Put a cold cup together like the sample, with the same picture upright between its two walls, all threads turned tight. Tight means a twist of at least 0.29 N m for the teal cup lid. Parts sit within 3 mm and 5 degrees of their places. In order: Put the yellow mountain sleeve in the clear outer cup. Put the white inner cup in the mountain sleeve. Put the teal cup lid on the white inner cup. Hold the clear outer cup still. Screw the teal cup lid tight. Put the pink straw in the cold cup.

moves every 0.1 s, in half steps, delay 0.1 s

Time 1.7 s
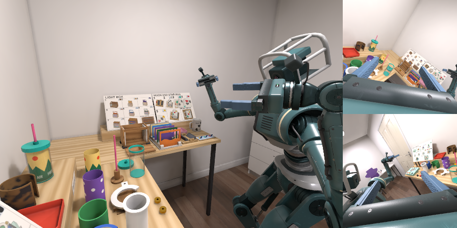C513 R554507504485507401407531517110e596571558 L540511367418508556552469580110e605579328

R500460500e500460500 L500462500e500462500
R500460500e500460500 L500462500e502462501
R500460500e502460501 L500460500e502460501
R500458500e500458500 L500458500e500458500
R500458500e500458500 L500458500e500458500
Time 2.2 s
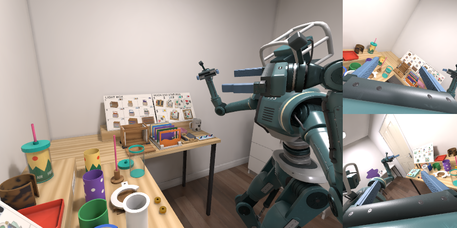C513 R554497504485507401407531517110e596560558 L539501367418508556552469580110e605569328

R500460500e500460500 L500460500e500460500
R500462500e500462500 L500460500e500460500
R500462500e500462500 L500460500e500462500
R500462500e500462500 L500462500e499462502
R500464500e502464501 L500466500e501466503
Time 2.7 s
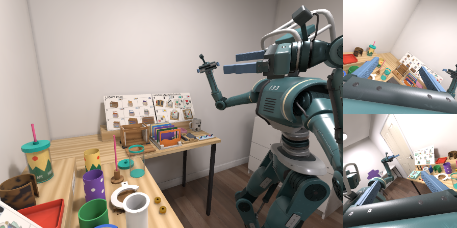C513 R554486504485507401407531517110e596549558 L540490367418508556552469580110e605557328

R500470500e504468500 L500470500e501470505
R500482500e505480499 L500480500e501480505
R500492500
hold
hold
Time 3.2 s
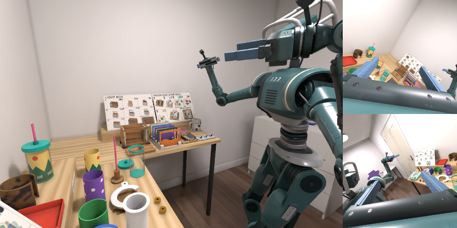C513 R554479504485507401407531517110e597542558 L540483367418508556552469580110e606551329

hold
hold
L500498500
B503499505
B509497515
B518495528
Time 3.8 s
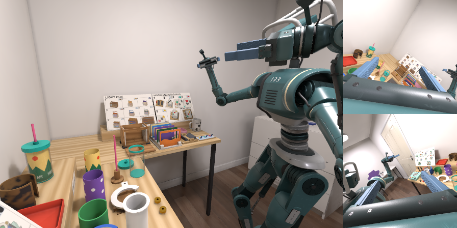C513 R554479504485507401407531517110e596542558 L540483366418508556551469580110e606551329

B526493541
B532491551
B537490560
B542489567
B545488571
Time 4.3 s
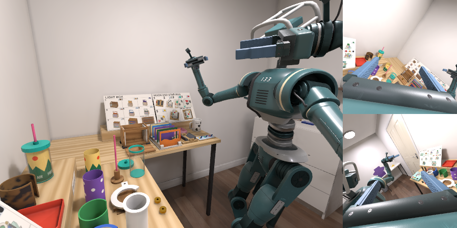C513 R532479493501507400405531501110e565542553 L541483356409508541537469587110e612551330

B548488575
B547488575
B545489573
B544489570
B540490563
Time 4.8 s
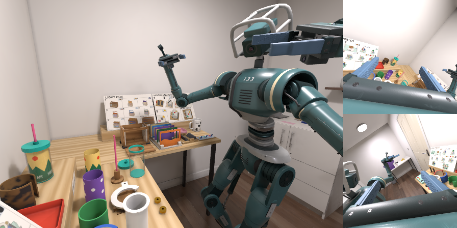C513 R502479471526507404408532477110e515542535 L545483340402508518514469594110e622551333

B535491556
B528492546
B521494534
B513496522
B506498510
